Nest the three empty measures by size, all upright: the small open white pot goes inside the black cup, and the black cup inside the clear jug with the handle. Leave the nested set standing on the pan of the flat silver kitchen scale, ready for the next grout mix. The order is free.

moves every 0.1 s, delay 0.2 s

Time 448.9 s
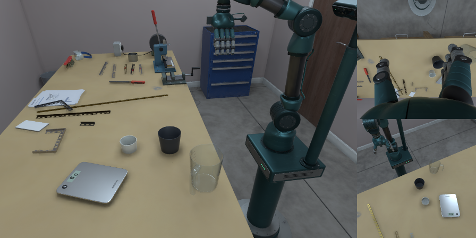C532 R549571518500600500516500401126t500424645i535574647m512574647r488574647l465574647

hold
Ri500503499l500503499
Ri500511495l500511495
Ri500517491l500517491
Ri500521487l500521487
Ri500517489l500517489
Ri500512492l500512492
Ri500508494l500508494
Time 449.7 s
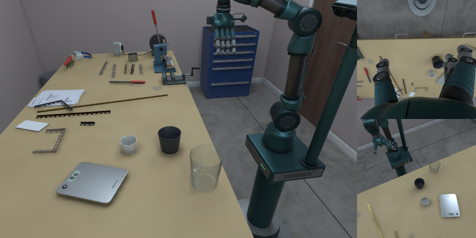C532 R549571518500600500516500401126t500424645i535592637m512574647r488574647l465592637

hold
hold
R494504497500502500500t500504500m500496500r500496500
R485510492500504501500t500507500m500493500r500493500
R475518487500506502500t500510500m500490500r500490500
R469522483500509503500t500511500m500490500r500490500
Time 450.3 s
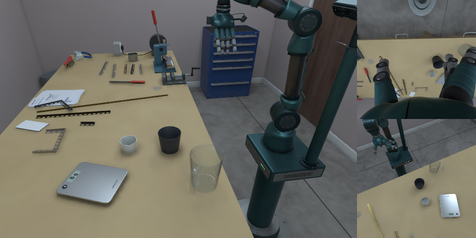C532 R548571518500600500515500401126t500425645i535602629m512573647r488573647l465602629

R464526481500511503500t500510499m500490499r500490499
R463526480499511503500t500508499m500490499r500490499
R461527480499512503500t500506500m500489500r500489500
R462527480499512504500t500506499m500489500r500489500
R462527480499513504500t500507499m500488500r500488500
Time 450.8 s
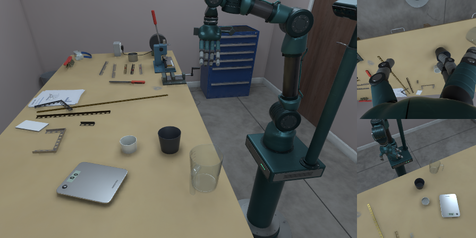C532 R532583509496600500499500400100t500438645i535603629m512557647r488557647l465603629

R462526479498513504500t500508499m500488500r500488500
R461527479498513504500t500509500m500488500r500488500
R462527480498514504500t500510500m500488500r500488500
R461527480498514504500t500511500m500488500r500488500
R461527479497514503500t500511500m500488500r500488500
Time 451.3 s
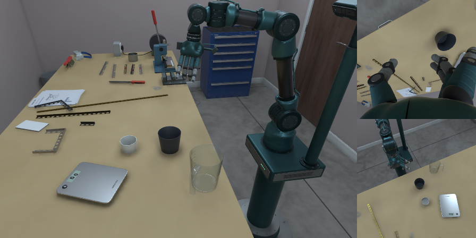C532 R512597498490600499476497403075t500446644i535603629m512540647r488540647l465603629

R462527480497514503500t500511500m500494500r500494500
R462526480497515504500t500510500m500495500r500495500
R462526480497515504500t500511500m500496500r500496500
R462527481496515503500t500512500
R461528480496515503500t500512500
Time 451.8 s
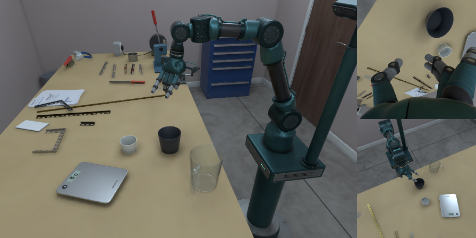C532 R492611487485599498451491413049t500459645i535603629m512526647r488526647l465603629

R461527480496515503500t500503499m500497499r500497499
R461527480496515503500t500512497i500498502m500489497r500489497l500498502
R461527480495515503500t500503500i500500499m500500501r500500501l500500499
R462527480495515504500t500504500m500503501r500503501
R462527480495515504500t500506499i500500499m500499500r500499500l500500499
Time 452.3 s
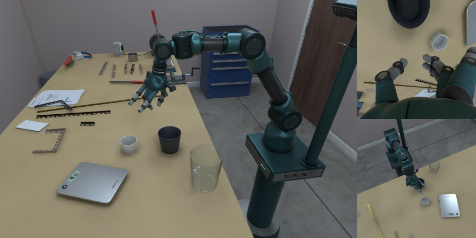C532 R470626475480598497428483432028t500472644i535602630m512518645r488518645l465602630

R462526480495515503500t500502500i500504496m500503500r500503500l500504496
R462527480495515502500i500504496l500504496
R462527480495515502500t500499501i500504496l500504496
R462527480494515503500i500504496l500504496
R467523483495513503500i500504496l500504496
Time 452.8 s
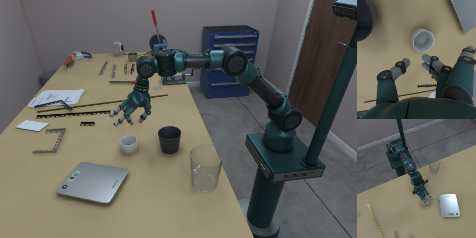C532 R452639465475597495415475454028t500475644i535599632m512521646r488521646l465599632

R475518487496510502500i500504496l500504496
R483512491497507502500
R490507495498504501500
hold
R498501500i500504496l500504496
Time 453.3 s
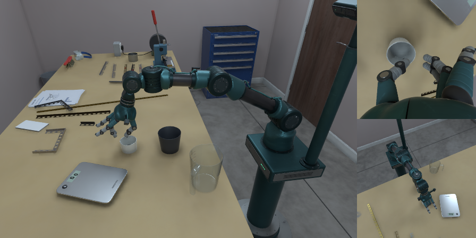C532 R437650457471595493408470475030t500474644i535598633m512523646r488523646l465598633

hold
hold
hold
R501510500500500499500t500502500m500499500r500499500
R501520501501500498500t500505500m500496500r500496500
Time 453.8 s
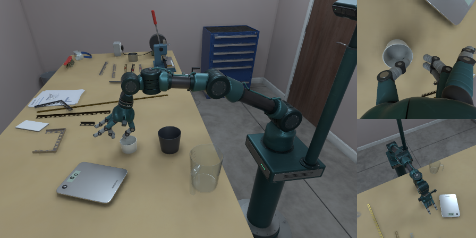C532 R436650456470595492408469477030t500474644i535598633m512523646r488523646l465598633

R501524501501500498500
R500521500500500498500t500505500m500496500r500496500
R500513500t500505500m500496500r500496500
Rm500496500r500496500
Rt500507498i500504497m500495499r500495499l500504497
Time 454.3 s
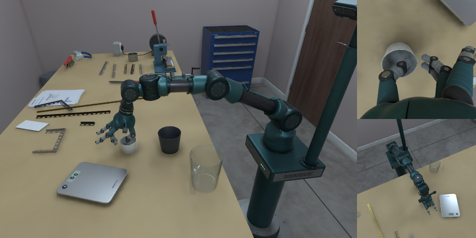C532 R436660456473596493407473477022t500479644i535598633m512519646r488519646l465598633

R500500500t500501500i500505496m500499500r500499500l500505496
Rt500503500m500498500r500498500
Rt500500501m500500501r500500501
Rt500503501m500497501r500497501
Rt500504500m500496500r500496500
Rt500505500m500495500r500495500
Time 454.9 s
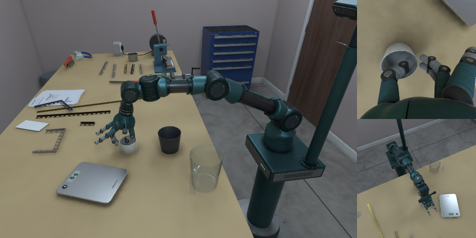C532 R436660456473596493407472477013t500483644i535602630m512515647r488515647l465601630

Rt500505500m500494500r500494500
Rt500505500m500495500r500495500
Rt500505500m500494500r500494500
Rt500505500
Rt500502499m500498499r500498499
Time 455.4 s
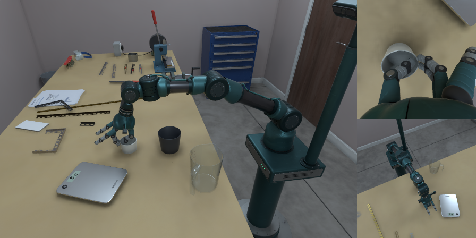C532 R436660456473596493407472477001t500489644i535602630m512508647r488508647l465602630

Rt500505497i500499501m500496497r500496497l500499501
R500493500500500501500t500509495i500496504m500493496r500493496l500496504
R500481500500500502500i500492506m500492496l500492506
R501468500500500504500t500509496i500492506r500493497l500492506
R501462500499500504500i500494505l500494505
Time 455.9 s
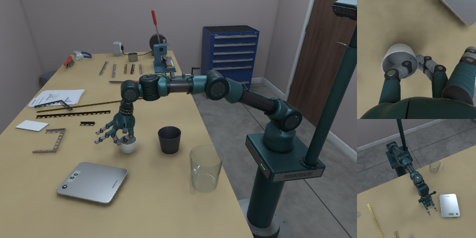C532 R436658456473596493407472477000t500491644i535599632m512506646r488506646l465599632

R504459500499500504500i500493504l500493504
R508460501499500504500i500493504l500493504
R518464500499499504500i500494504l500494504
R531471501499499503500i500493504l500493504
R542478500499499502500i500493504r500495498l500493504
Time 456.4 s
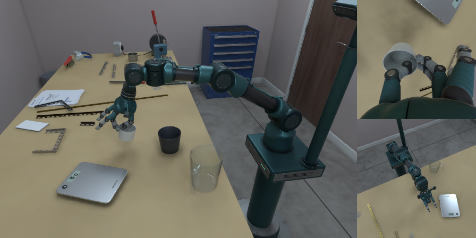C532 R439638457466593491409464477000t500492643i535587640m512504645r488504645l465587640

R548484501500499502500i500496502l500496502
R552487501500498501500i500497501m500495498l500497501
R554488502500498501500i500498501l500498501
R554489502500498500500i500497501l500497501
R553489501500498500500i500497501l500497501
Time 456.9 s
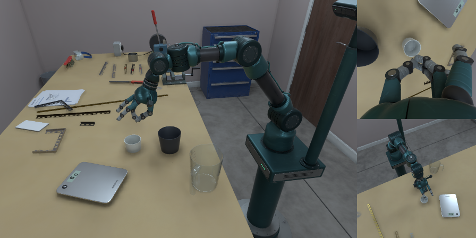C532 R462628458462592489412461475000t500494643i535581644m512503645r488503645l465581644

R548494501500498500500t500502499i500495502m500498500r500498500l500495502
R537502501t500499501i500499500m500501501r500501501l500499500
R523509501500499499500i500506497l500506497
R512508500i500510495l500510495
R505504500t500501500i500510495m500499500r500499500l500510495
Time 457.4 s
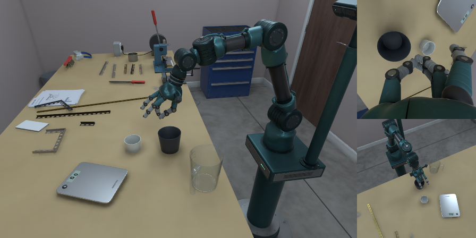C532 R485626459461591488413459472000t500493643i535577645m512504646r488504646l465577645

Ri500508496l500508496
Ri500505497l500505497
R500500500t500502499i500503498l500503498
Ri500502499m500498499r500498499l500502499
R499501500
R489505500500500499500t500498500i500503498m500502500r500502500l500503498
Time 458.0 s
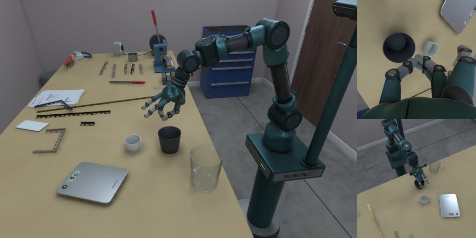C532 R488628459462592488413460472000t500493644i535589639m512504646r488504646l465589639

R476512500501501497500t500490501i500507495m500511501r500511501l500507495
R462519500501502495500t500484501i500511492m500518501r500518501l500511492
R454523500501502495500t500484501i500510492m500517501r500517501l500510492
R448526501502502494500t500488500m500511500r500511500
R448526500502502494500
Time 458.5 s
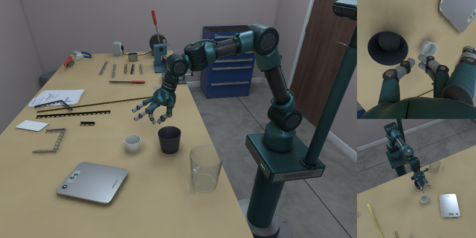C532 R476633458466594490410465473012t500484644i535598633m512515647r488515647l465598633

R450525500501502494500
R454523500501502495500
R458521501501502496500
R464518500501501497500
R472513500501501497500
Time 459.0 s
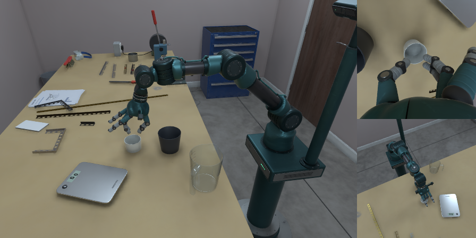C532 R451646458476597493406476475029t500475644i535603629m512523647r488523647l465603629

R484508499
R492504500
R497500500
hold
hold
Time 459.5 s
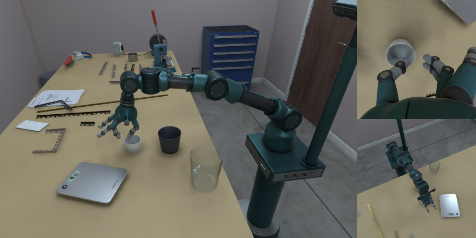C532 R441651458480598495405479476029t500475644i535603629m512523647r488523647l465603629

hold
R500509499500500499500m500499500r500499500
R500518499501500498500t500504500m500496500r500495500
R500523500501500497500t500505500m500495500
R501520499m500495500r500495500
R500513500500500499500t500505500m500495500r500495500
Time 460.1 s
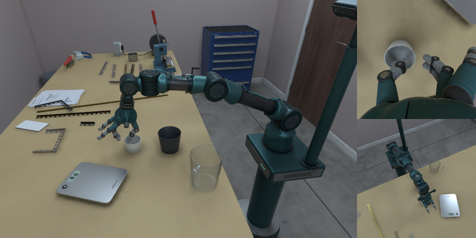C532 R441655458481598495405481476028t500475644i535603629m512522647r488522647l465603629

Rt500501500m500499500r500499500
Rt500507498i500498502m500495498r500494498l500498502
R500500500t500501500i500500501m500499500r500499500l500500501
Rt500502500m500499500r500498500
Rt500499501m500501501r500500501
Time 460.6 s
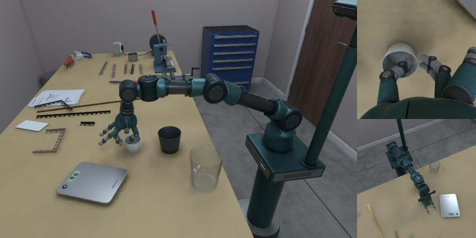C532 R441660458483598496405482476017t500481644i535603629m512516646r488516646l465603629

Rt500503500m500497500r500496500
Rt500504500i500501499m500496500r500495500l500501499
Rm500495500r500495500
Rt500504500m500496500r500495500
Rt500504500m500495500r500495500
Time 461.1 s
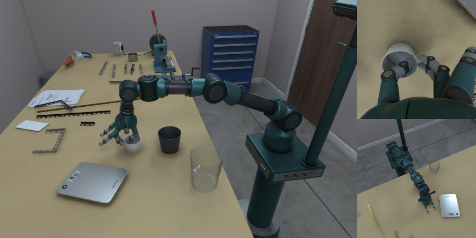C532 R441660458483598496405482476010t500484644i535601631m512513646r488511647l465601631

Rt500504500m500495500r500495500
Rt500504500m500495500
Rt500504500m500496500
Rt500501499m500499499r500498498
Rt500505497i500499501m500496497r500494497l500499501
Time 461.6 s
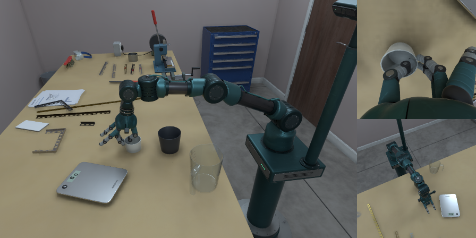C532 R441660458483598496405482476000t500488644i535601631m512507647r488506647l465601631

Rt500508496i500496504m500493496r500492496l500496504
Rt500509496i500493506l500493506
Ri500492506l500492506
R500492500500500501500i500494505l500494505
R501478500499500503500i500494504l500494504
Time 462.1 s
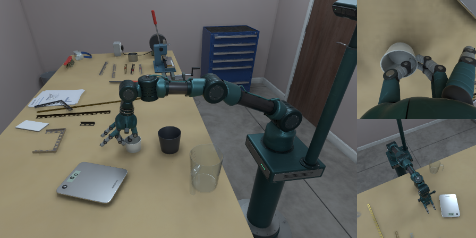C532 R441660458483598496405482476000t500489643i535596635m512505646r488504646l465596635

R501465500499500505500i500494504l500494504
R501458501499500506500
R506456500498500507500i500495503l500495503
R514456500498499507500
R525463500499499506500
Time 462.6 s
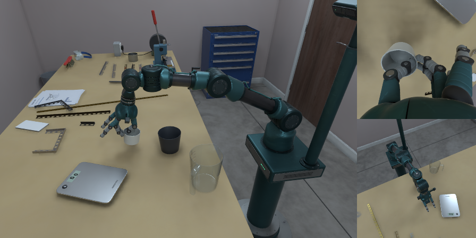C532 R442644458474596494406474477000t500489643i535587641m512505646r488504646l465587641

R534475499499499504500i500498501l500498501
R542481500499499504500
R549485500499498504500
R555485500499498503500i500498501l500498501
R558486500499498503500
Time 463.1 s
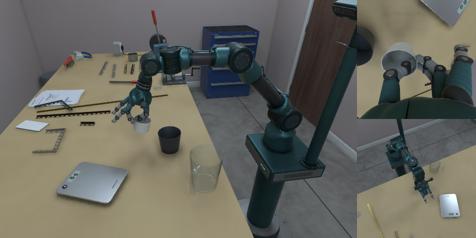C532 R460630458466593491410464475000t500489643i535584643m512505646r488504646l465584643

R558488500499497503500
R547496500499497502500i500498501m500495498l500498501
R532506500
R518509500500499500500
R509505500
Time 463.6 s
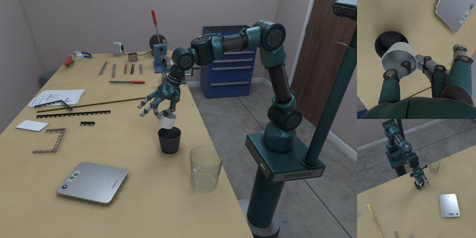C532 R484626458461591488413460472000t500489643i535582644m512505646r488504646l465582644

R503502500
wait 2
R500500500
hold
R500505500500500501500
R500515499499500503500
